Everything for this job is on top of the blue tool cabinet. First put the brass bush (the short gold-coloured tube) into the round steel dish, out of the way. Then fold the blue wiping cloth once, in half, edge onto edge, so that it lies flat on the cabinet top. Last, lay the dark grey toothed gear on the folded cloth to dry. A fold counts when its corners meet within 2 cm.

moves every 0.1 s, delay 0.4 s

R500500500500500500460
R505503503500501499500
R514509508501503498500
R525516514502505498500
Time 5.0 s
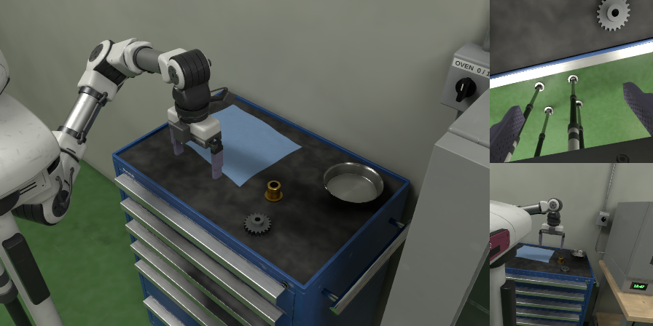C541 R468683456499600500574501432110e412655520

R534522519503507497500
R540525522504508495500
R542526523504509494500
R543527524504509495500
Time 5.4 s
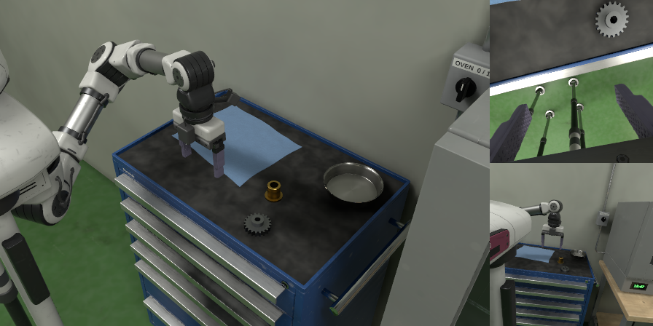C541 R470685457501600501572500431093e413657520

R544527524504509495500
R543526524504509494500
R541525522504509494500
R533521519503507496500
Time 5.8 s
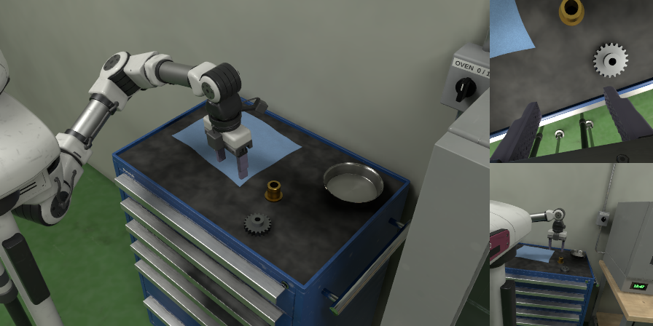C541 R488696467508600506562500422070e419664521

R525515514502505497500
R515508508502503497500
R506503503
hold
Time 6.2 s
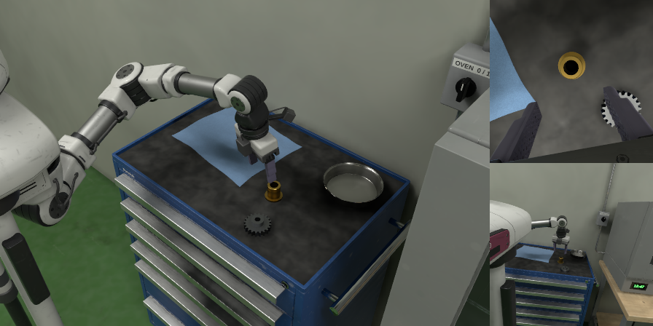C541 R506707477515598509552500414070e424671521

hold
R500502500
R501511500
R502521499
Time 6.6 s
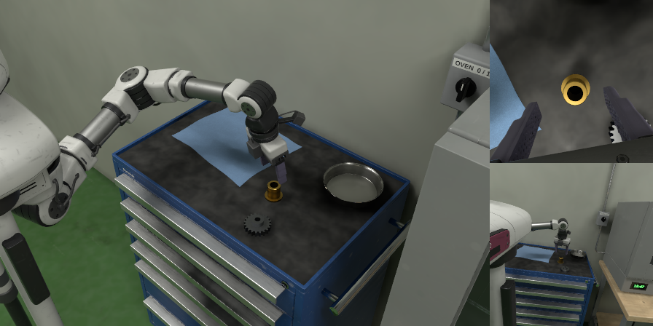C541 R511711479518598510549500413070e426674521

R503528500
R502529500
R501524501
R501517500
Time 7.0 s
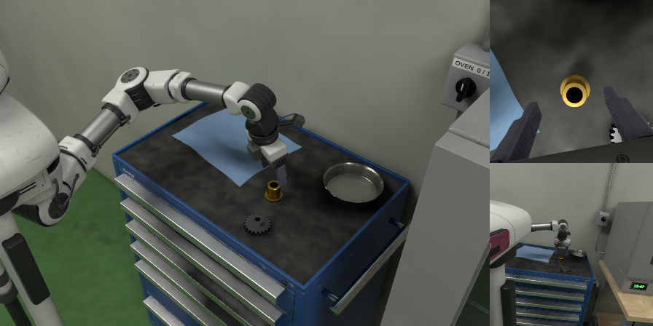C541 R511712479519598511549500413070e426675521

R501509500
hold
hold
hold
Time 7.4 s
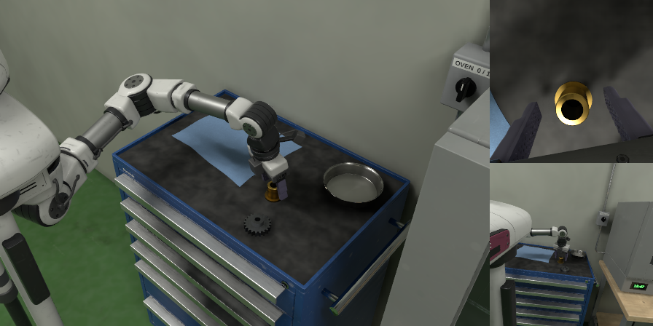C541 R512725479519598510549500413070e427680523

R500500500500500500460
R500500500500500500460
R500500500500500500460
hold
R500500500500500500460
R500500500500500500460
R500500500500500500465
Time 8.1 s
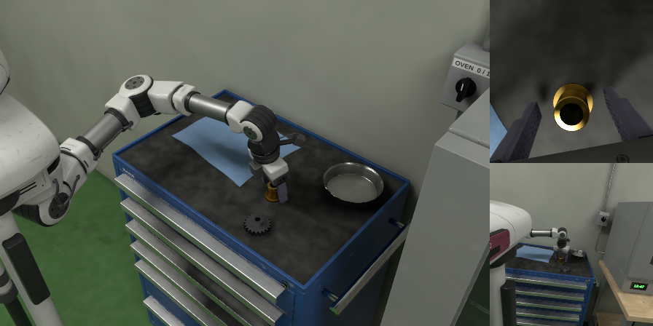C541 R512726479518598511549500413070e427681523

hold
R500494500
R500485500
R502472500
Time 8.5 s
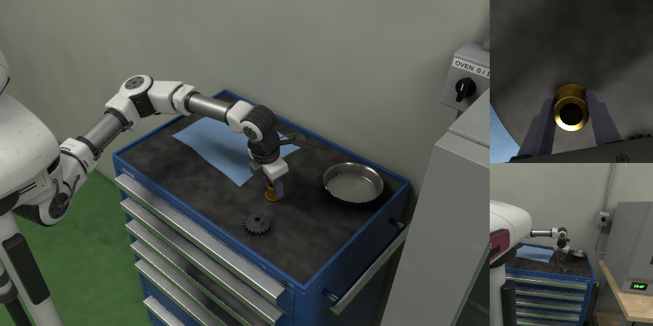C541 R512726479519598510549500413033e427681523

R506461500
R518462500500501500500
R534473501500503500500
R546486502500504500500
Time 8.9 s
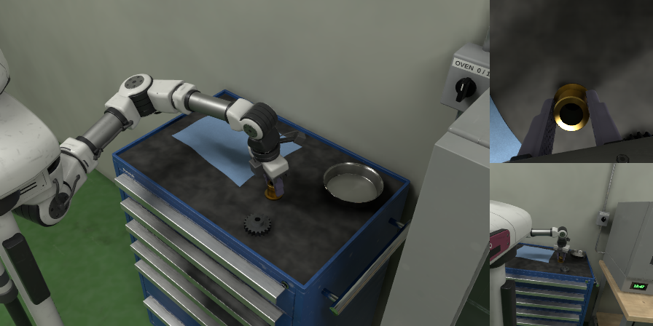C541 R512725479518598510549500413033e427680523

R551494502500504500500
R552498502500504499500
R552500502500504499500
R550503502501503499500
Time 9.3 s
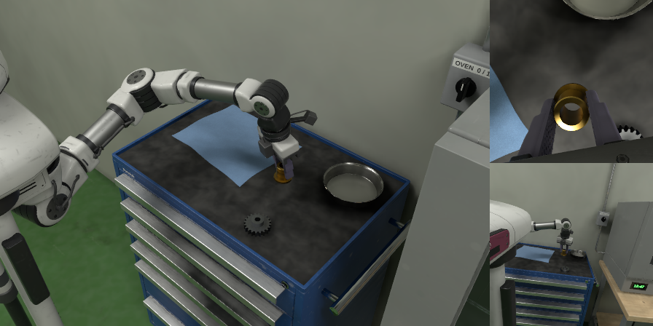C541 R520709480518598510547500412033e433673516

R547506501501503499500
R538510501
R524513501
R512512502
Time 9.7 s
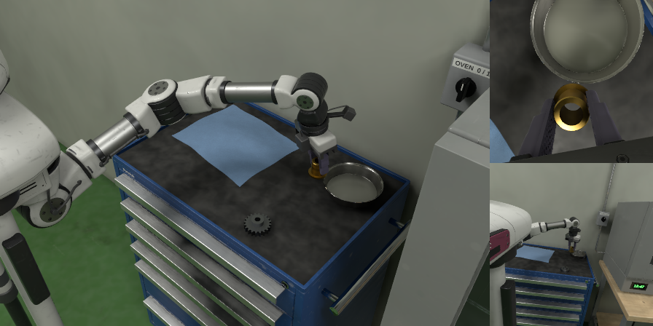C541 R542708481518598508542500409033e448673502

R505506502
R501501500
hold
hold
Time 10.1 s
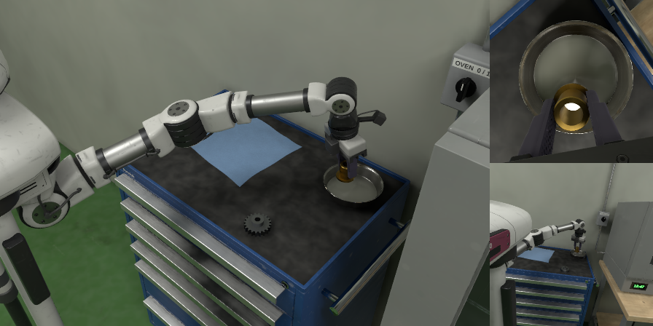C541 R558712481519598508539500408033e459676484

R500507500
R500515500
R500519500
R500516500
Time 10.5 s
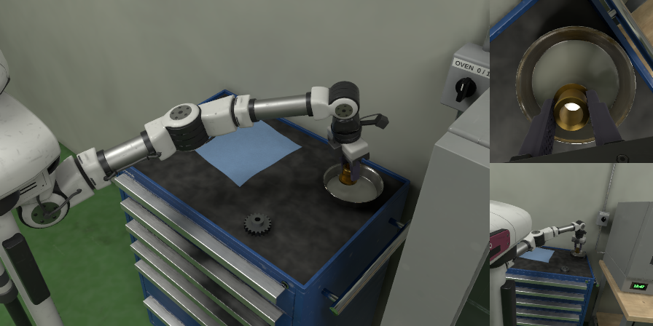C541 R559713481519598508539500408033e460677483

R500513501
R500509500
hold
R500501500
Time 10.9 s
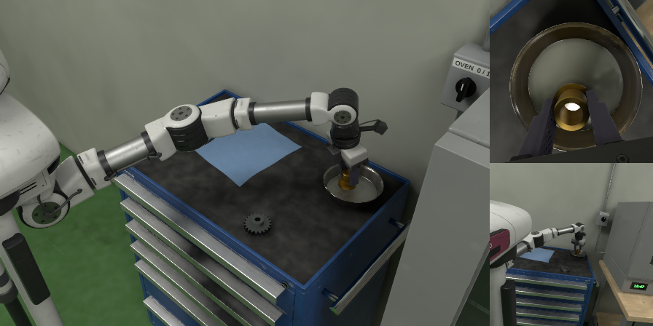C541 R559719481519598508539500408033e460679486

hold
hold
R500502500500501500513
hold
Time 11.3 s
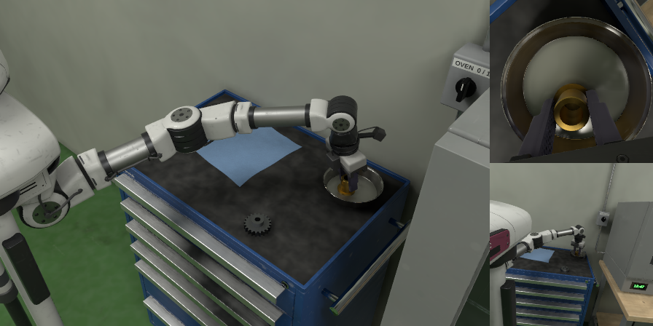C541 R559723481519598508539500408033e459681487

hold
hold
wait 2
R499493499
R497483498
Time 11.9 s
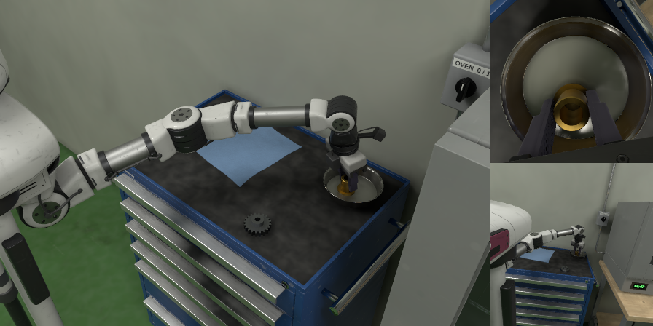C541 R559723481519598508538500408040e459682487

R489474501499498500500
R477469507499495500500
R464476516499492501500
R455488523498489502500
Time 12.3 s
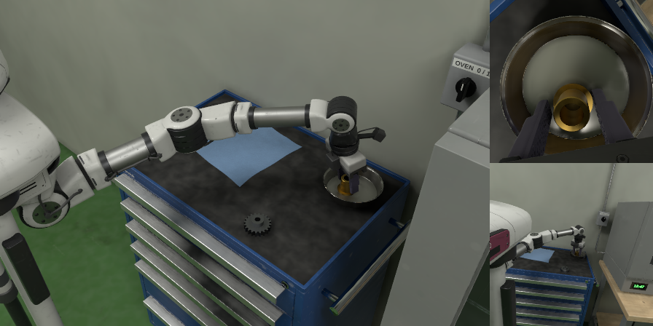C541 R559722481519598508538500408046e459681487

R451498527497487502500
R450501529497486502500e461502544
R449500528497486502500
R449501528497485502500
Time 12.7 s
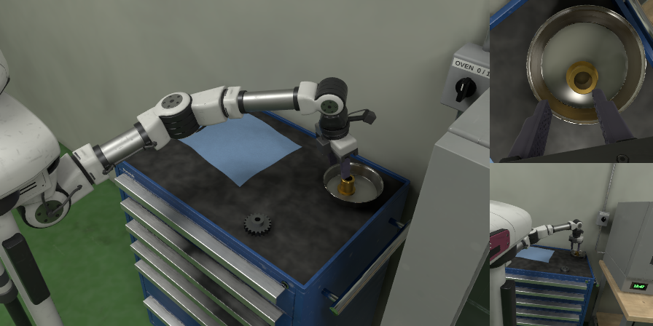C541 R550711484519598509544500410046e453675496

R449501529498485503500
R449501528497486503500
R449501528497486502500
R449501528497486502500
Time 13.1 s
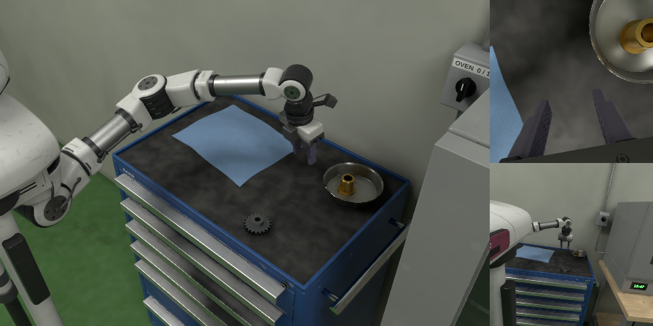C541 R529710495515598508561497421046e436675515

R449501528497486502500
R449500528497485502500
R449500528498485502500e450490509
R449500528498486503500e449487505
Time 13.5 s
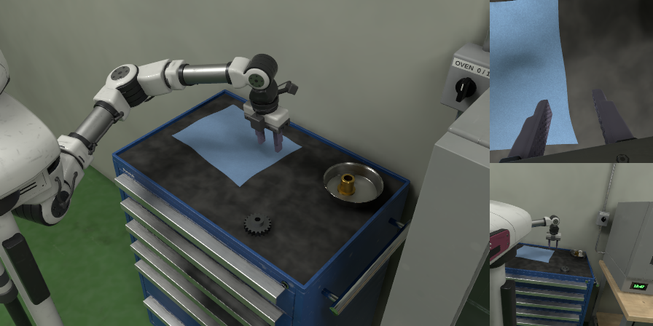C541 R507711507511599508576497436046e416675527

R450500528497486503500
R450501528497486502500
R450502527497486502500
R450502527498486502500
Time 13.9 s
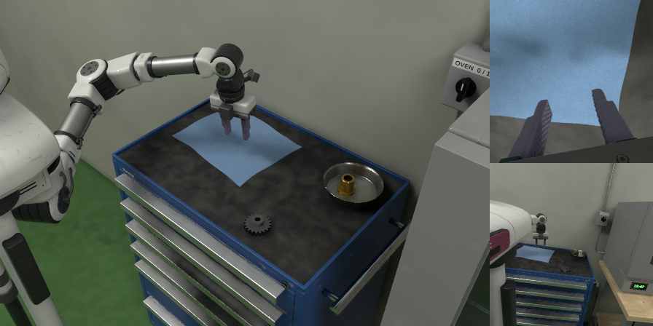C541 R486711519507600506589496454046e395674533

R453509526498486502500
R458520523498487502500
R467524518498489502500e467501493
R478521512498492501500e477493492
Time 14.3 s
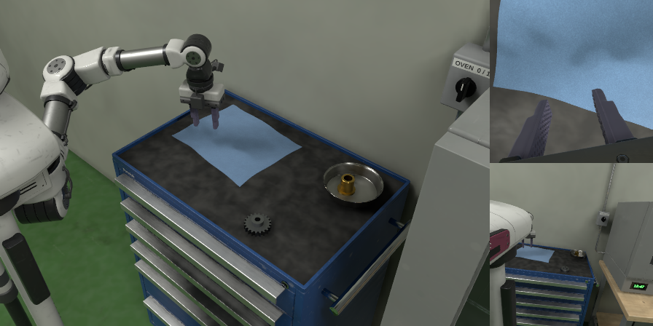C541 R464711531504600503596498473046e374673534

R488514507499495501500
R495507503
hold
hold
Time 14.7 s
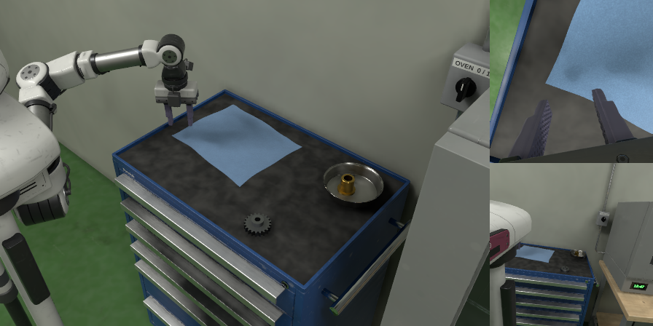C541 R446718540501600501600499492046e357676532

hold
hold
R500507501500500500490
R499513501
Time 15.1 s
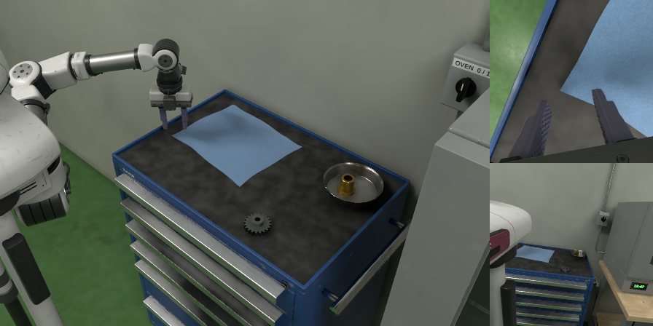C541 R443722542500600500600500496046e354675531

R499517501
R499517502
R499514502
R499510501
R500505501
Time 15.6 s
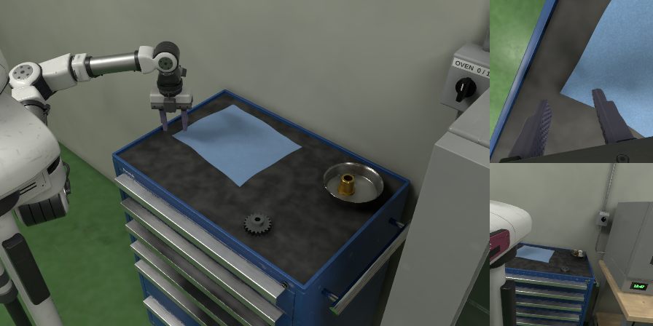C541 R443724542500600500600500496046e354677531

hold
hold
R500503500500500500464
hold
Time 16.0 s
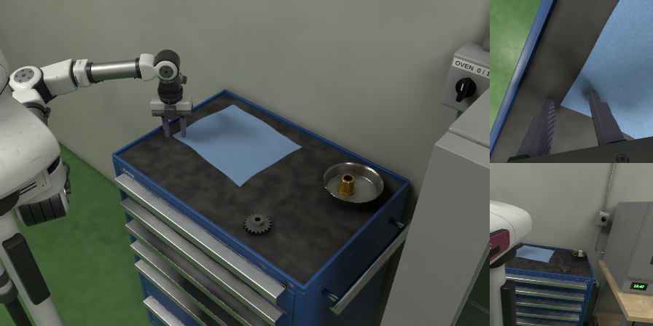C541 R443730543500600500600500496036e353679532

hold
hold
hold
hold
hold
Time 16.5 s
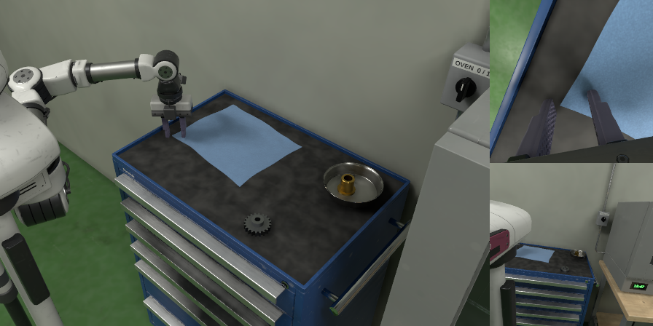C541 R443730543501600500600499496034e353680532

hold
R499497500
R501486498
R505472495503500500500
R509462490508500500500
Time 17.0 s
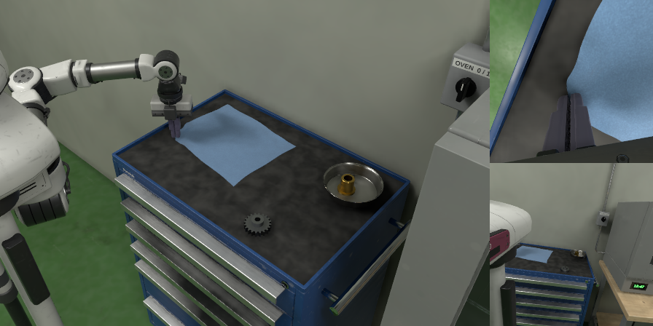C541 R443730543501600500600499496002e353680532

R511461487512502500500
R513468485515506499500
R514475485516509498500
R513481486516510498500
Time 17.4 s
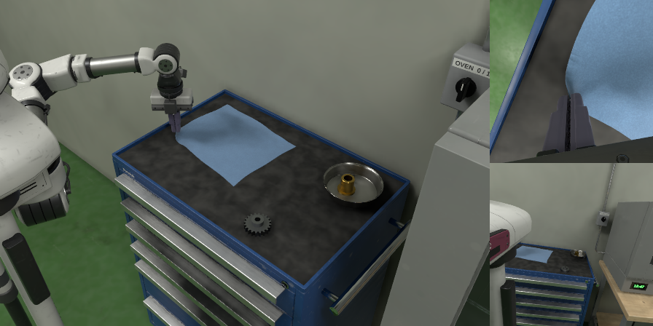C541 R444722542501600503600500496002e354676531

R513484486515511498500
R514486485514513497500e506500502
R515487484511515497500e508510507
R516489483507516498500e509507505
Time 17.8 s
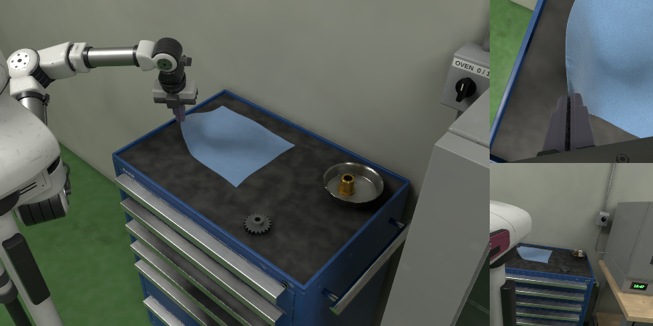C541 R449710536503597522599500489002e357665528

R518491481504517499500e510502503
R519492479501518500500
R520494479498519501500
R520498479496519502500
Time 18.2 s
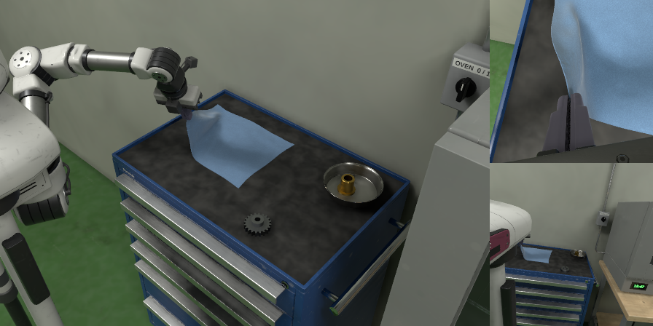C541 R455704530513591540595500470001e360663528

R521501478495518503500
R520504478495517504500
R519507480494517506500
R517510482494517506500
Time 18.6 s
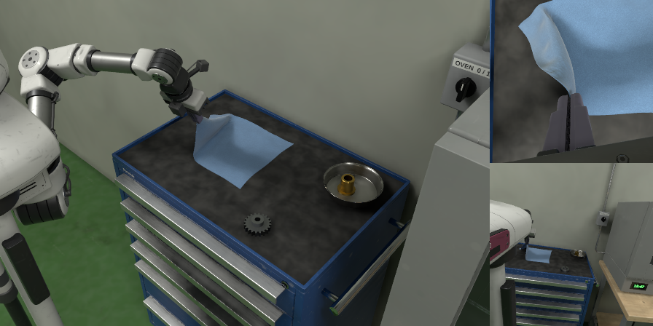C541 R464700520524590535582500443001e365664530

R514510485495515506500
R510507488497511504500
R506504493498507502500
R503502497499503501500
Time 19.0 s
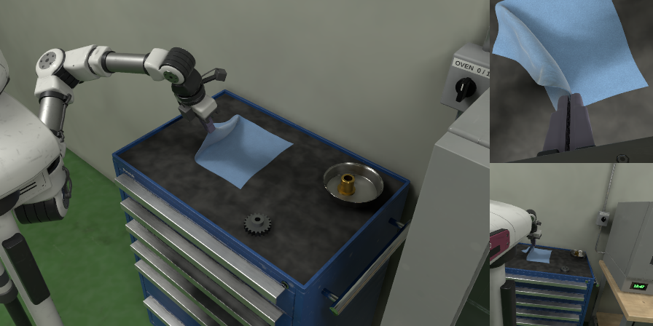C541 R472702511525594521565500424001e375667532

hold
hold
hold
R504507494498503503500
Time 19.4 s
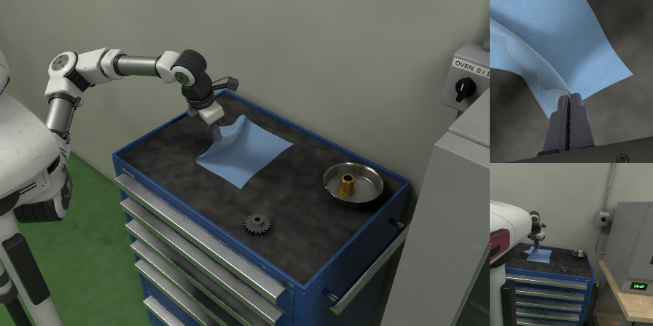C541 R476705507522596514553500415001e381670533

R509515488497506507500
R514522482496509510500
R516526479495510511500
R516528478495509511500
